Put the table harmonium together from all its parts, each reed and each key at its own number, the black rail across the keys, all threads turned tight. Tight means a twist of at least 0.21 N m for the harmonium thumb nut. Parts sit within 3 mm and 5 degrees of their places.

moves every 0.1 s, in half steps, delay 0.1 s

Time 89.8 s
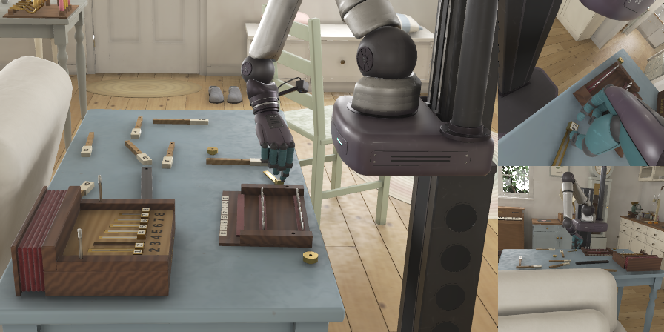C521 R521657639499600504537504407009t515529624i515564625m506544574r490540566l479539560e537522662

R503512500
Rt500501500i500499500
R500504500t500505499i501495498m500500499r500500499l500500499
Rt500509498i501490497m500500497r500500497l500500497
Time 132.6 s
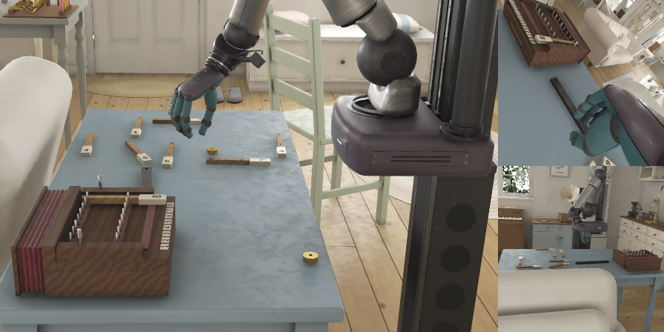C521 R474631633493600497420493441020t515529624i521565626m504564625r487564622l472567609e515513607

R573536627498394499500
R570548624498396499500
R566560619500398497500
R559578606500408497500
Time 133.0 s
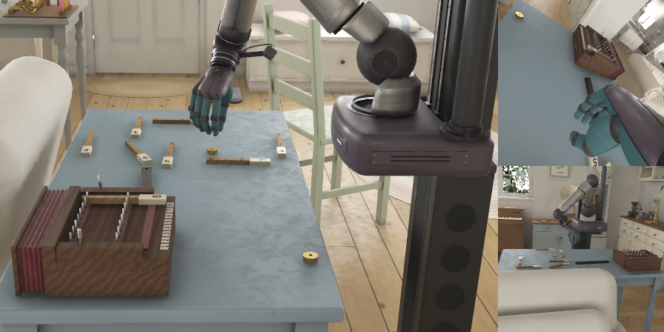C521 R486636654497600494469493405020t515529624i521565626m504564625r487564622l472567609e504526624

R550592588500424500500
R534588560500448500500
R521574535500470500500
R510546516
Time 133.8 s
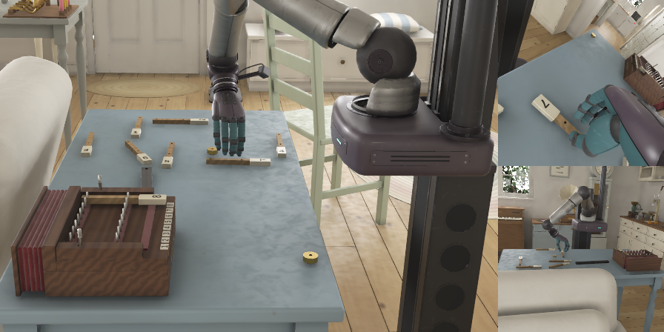C521 R496655671501600493518493402020t515529624i521565626m504564625r487564622l472567609e496546638

hold
R501508498
R501518498502498501500
R501526498
R501528498t500504501i500496500m500496500r500496500l500496500
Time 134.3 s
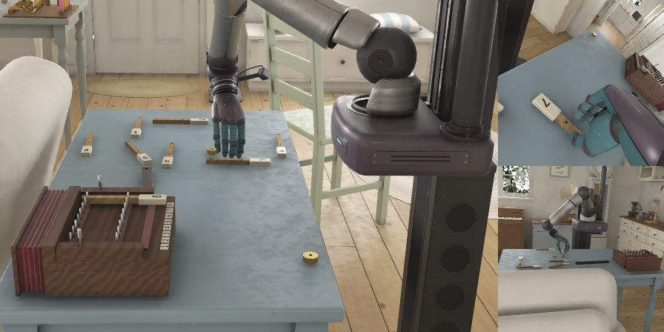C521 R495656671501600493518493402020t515529624i521565626m504564625r487564622l472567609e496546638

R501524498t500503500i500497500m500499500
R503518500t500503500i500496500m500497500r500497500
R503512500t501505499i500496499
R503508500t500504500i500495500m500495500r500495500l500495500
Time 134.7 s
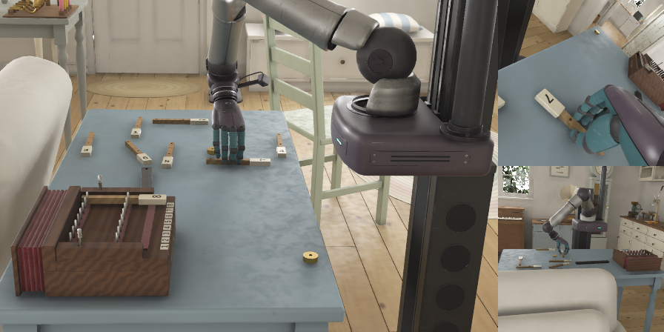C521 R495660671501600493519493402014t515532624i521561626m504562625r487561622l472563609e495549639

Rt500501500i500498500m500495500
Rt500498500i499500500m500495500r500495500l501494500
Rt500499500i500498499m500499500r500495500l501494500
Rt500507498i500494498m500499499
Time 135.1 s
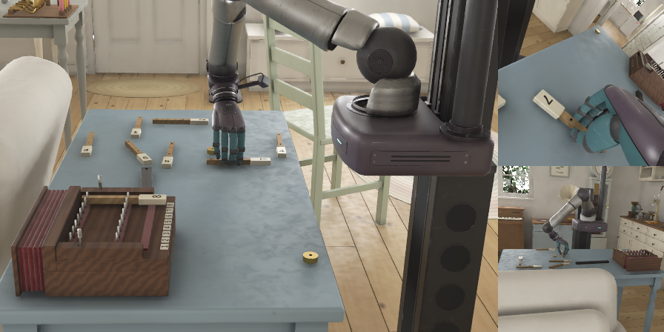C521 R496661671501600494519494402009t515534624i521560626m504557626r487556622l472557609e495549639

Rt501513496i500491497m500498498
R500498500t501518494i499489497m500496498r500497499
R501486498i499490497
R501466496t501516495r501496498
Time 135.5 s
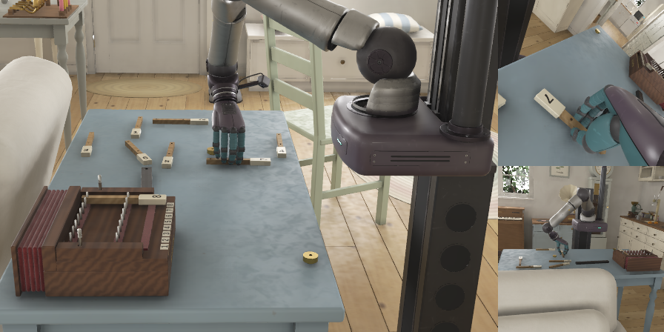C521 R495661671501600494519494402007t516535624i521558626m504557625r487554622l473554609e495550639

R496428486
R488398470
R473380438r500498499
R458382405
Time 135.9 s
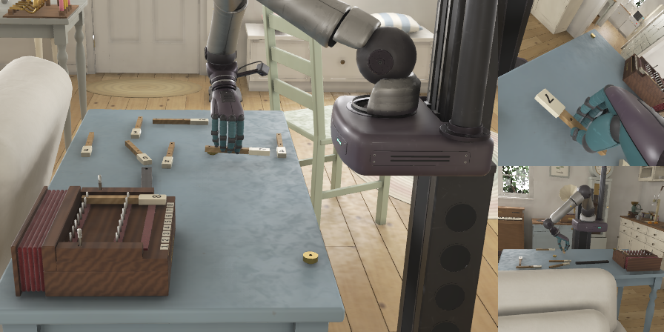C521 R494650669501600494519494402007t516535624i521559626m504556625r488553622l473554609e496544636

R446398375498498499500
R435416356
R431434346
R428448340
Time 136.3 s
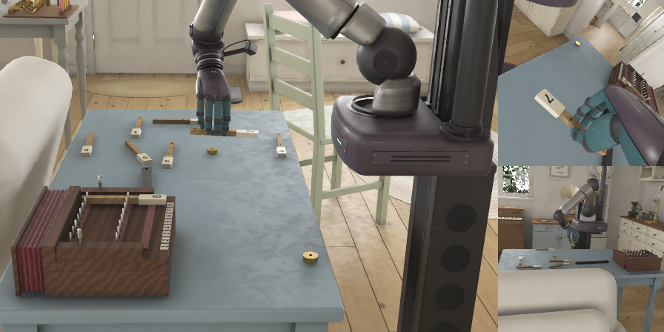C521 R486635651501600494520494402007t516535624i521559626m504556625r487553622l473554609e500530621

R428458337500498500500
R427466335
R427472335
R426478333499498502500
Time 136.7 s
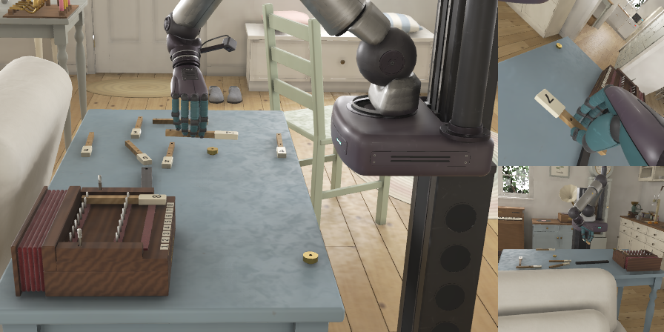C521 R474629626502600494520494402007t516535624i521559626m504556625r487553622l473554609e505523605

R424482335
R424486335499498502500t499516494m501498499
R424490335
R426492333
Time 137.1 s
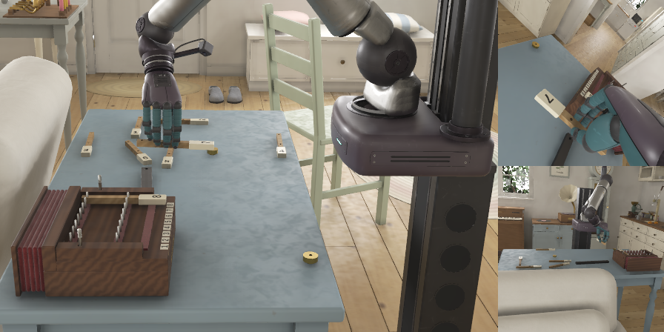C521 R464626604501600494521494403007t516535624i521559626m504556625r487553622l473554609e508521594

R424494332497498500500
R426498336
R432516348
R441536369499498502500
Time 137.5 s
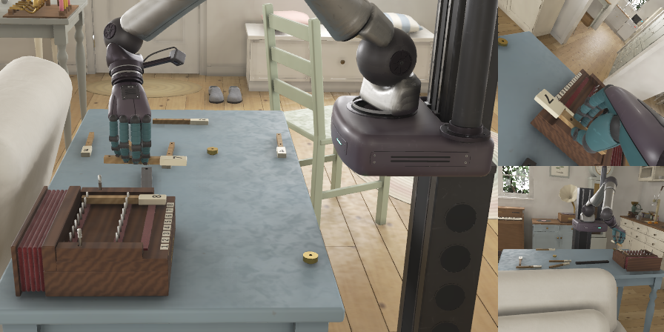C521 R451626576502600494522493403007t515536624i521559626m505557625r487554622l473554609e508524584

R460550409
R477550449
R492538478
hold
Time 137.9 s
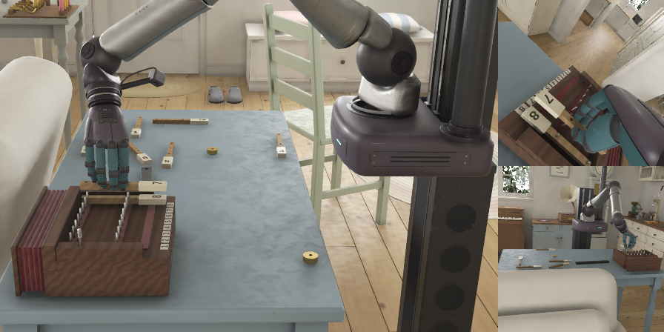C521 R444633562502600494523493403007t515536624i521559626m505557625r487554622l473554609e504532578

R500508500
hold
hold
hold
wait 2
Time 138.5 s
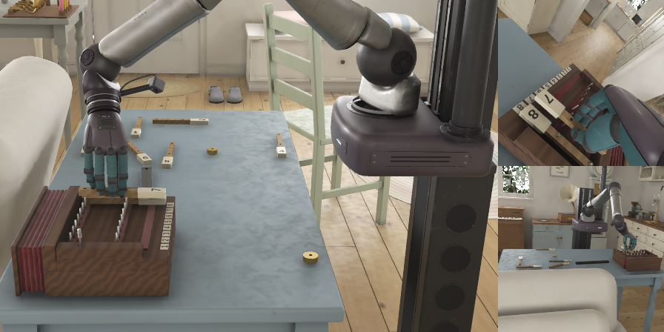C521 R444635561501600493523493403007t515536624i521559626m505557625r487554622l473554609e503533578

R502498504
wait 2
R500498503502502497500
R500498503505504494500
R499500502
R502504501
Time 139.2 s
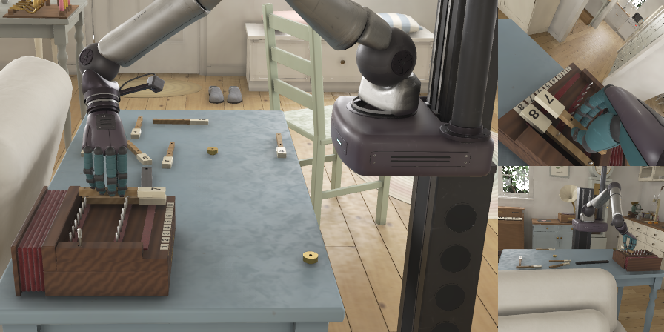C521 R444635561503600495522494403007t515536624i521559626m505557625r487554622l473554609e503534578

R502506501
R502510501500502500500
R502512501
R502514501t500515495i499489496r501496498
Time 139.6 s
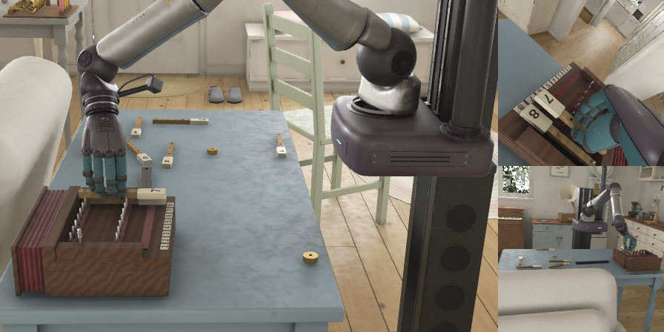C521 R444636561504600495521495402007t515536624i521559626m505557625r487554622l473554609e502535577

R503514502
R503514502
R502512504
Rr501498499
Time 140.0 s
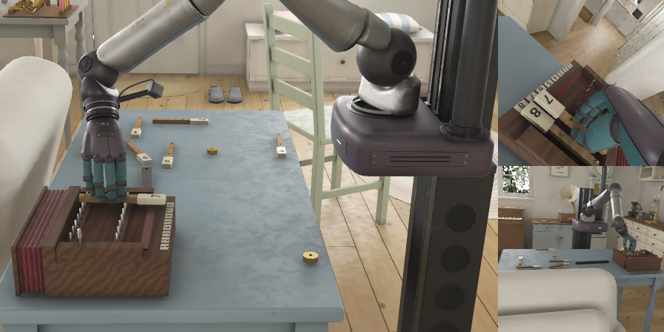C521 R444638561504600495521495402007t515535624i521558626m505557625r487553621l473554609e502536577

R500504503
hold
hold
hold
Rt500512496i500492497m500498499r500498499
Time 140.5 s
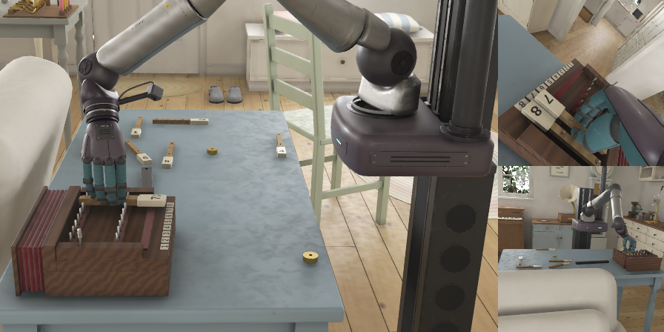C521 R443639561504600495521495402007t515536624i521559626m505557625r488554622l473554609e501536577

R503496502t500504499i500497499m500499500r500499500
Rt500499500i500501500m500501500r500501500l500501500
R503492502
R503480502t500497500i500502500m500503500r500503500l500504500
R502462507t500495500i500505500m500505500r500505500l500506500
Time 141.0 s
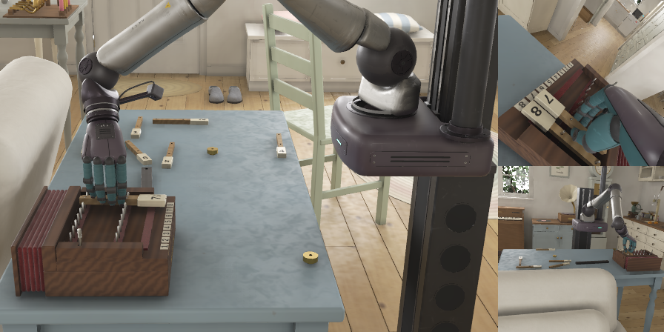C521 R444639561504600495521495402010t515534624i521560626m504558625r488555622l473554609e501536577

R499438530500506500500t500494500i500505499m500506500r500509500l501508500
R497424562500516500500t500497500i500503499l500507500
R494434607499528502500l500507500
R491456643499538502500i500499500
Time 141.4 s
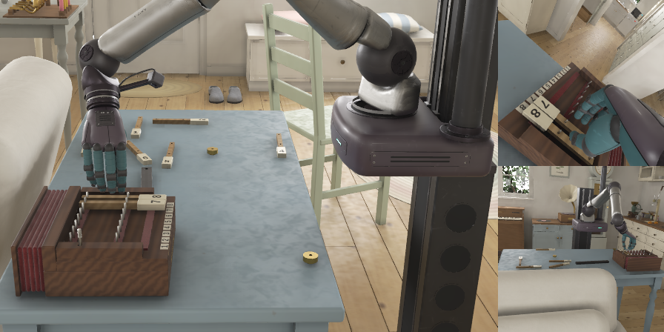C521 R443632565504600496518495402020t515529624i521565625m504564625r488563622l473562609e504532578

R489480671499544502500
R489494681499546502500
R488500685499546502500
R488504685499548502500
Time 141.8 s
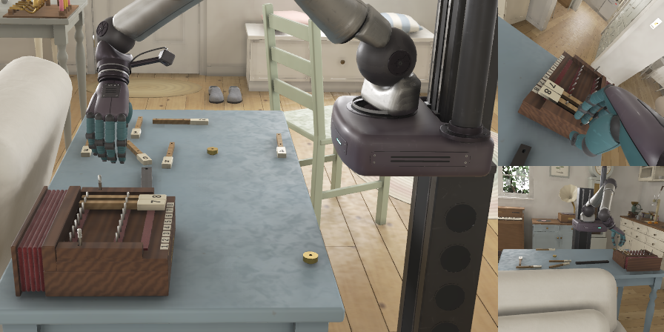C521 R441627587502600494498494400020t515529624i521564625m504564625r488564622l473567609e504528588

R490506686500548500500
R490510686500548500500
R490512686502548501500
R489516683500548503500
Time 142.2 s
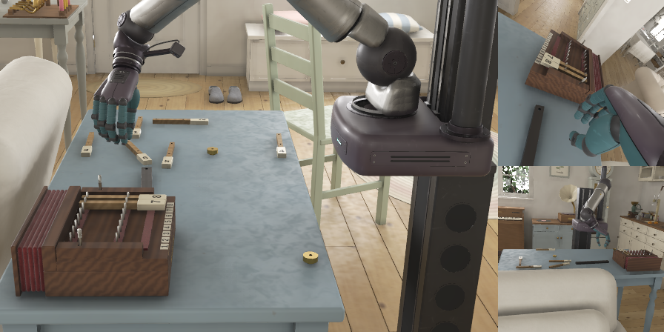C521 R439627611500600493476494403020t515529624i521564625m504564625r488564622l473567609e500529600

R489520683500548503500
R489524683500546503500
R489532681502546501500
R490540679502546501500
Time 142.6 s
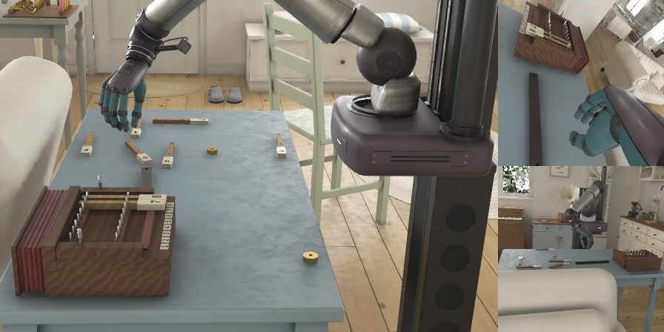C521 R437630643498600494450493414020t515529624i521564625m504564625r488564622l473567609e496535614

R490552673502546501500
R492566667502544501500
R492584645500538503500
R493598617500530503500
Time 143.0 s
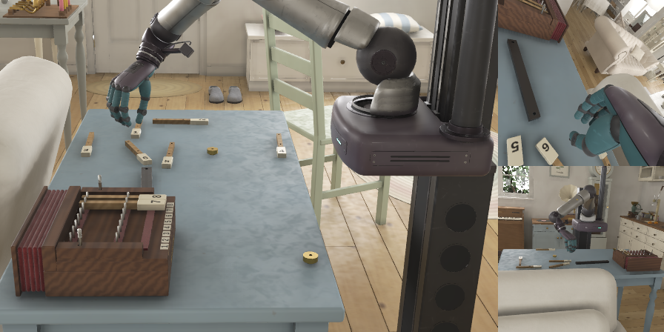C521 R435637670496600495431494428020t515529624i521564625m504564625r488564622l473567609e493545630

R497592577500520503500
R499576543502512501500
R500548516
hold
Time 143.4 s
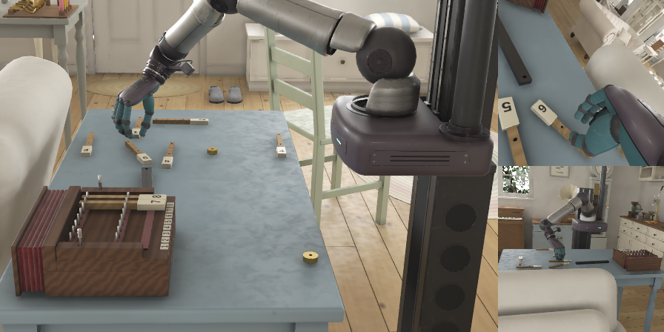C521 R434651685495600495422493438020t515529624i521564625m504564625r488564622l473567609e492557641

hold
hold
hold
R503498500
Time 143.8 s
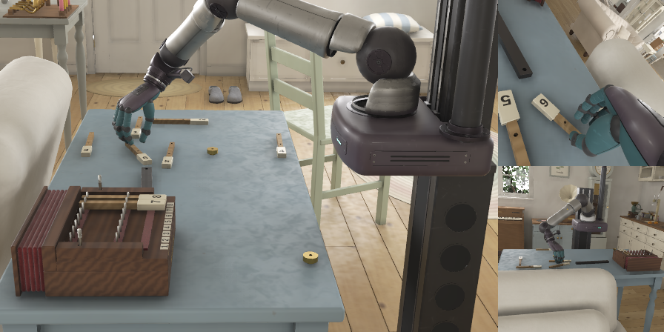C521 R434655686495600496421493439020t515529624i521564625m504564625r488564622l473567609e492559642

hold
hold
R502498497
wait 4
R501506498
R500516497
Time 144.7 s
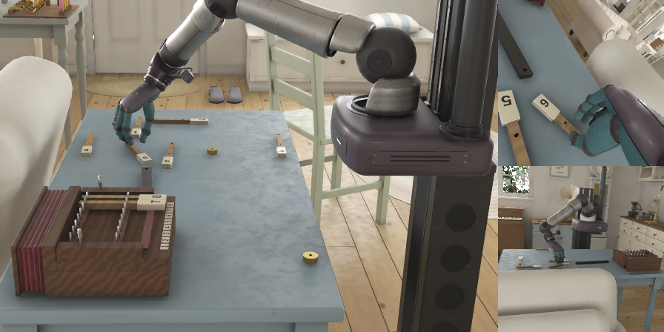C521 R434655685495600496421493439020t515529624i521564625m504564625r488564622l473567609e492559641

R500524497
R501528498t500504500i500496500m500496500r500497500l500496500
R501524498t500504500i500498500m500499500
R503520500i500497500m500497500
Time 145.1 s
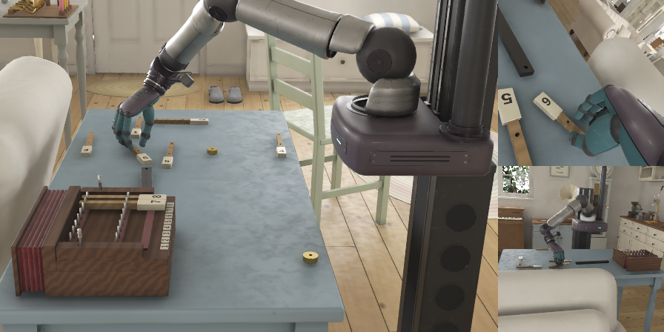C521 R434658685495600496421493439019t515530624i521563625m504564625r488564622l473566609e492561642

Rt500505499i500498500
R501506498t500503500i500496500m500496500r500495500l500495500
R501502498t500503500i500495500m500495500
Rt500497501i500501500m500495500r500495500l500495500
